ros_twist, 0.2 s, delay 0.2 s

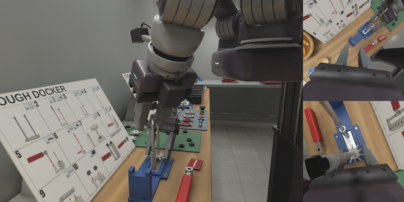R 328 118 34, 16 50 -85, 95 -31 0, 54. L 312 347 213, 30 -44 -84, -83 -56 -1, 32. Base. Camera 246 719 326, 16 -97 -19, -99 -16 -2

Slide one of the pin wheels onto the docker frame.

right_twist: {linear: {x: 0.000, y: 0.000, z: 0.000}, angular: {x: 0.00, y: 0.00, z: 0.00}}
right_gripper: {position: 0.069}
left_twist: {linear: {x: 0.000, y: 0.000, z: 0.000}, angular: {x: 0.00, y: 0.00, z: 0.00}}
left_gripper: {position: 0.032}
cmd_vel: {linear: {x: 0.000, y: 0.000}, angular: {z: 0.00}}
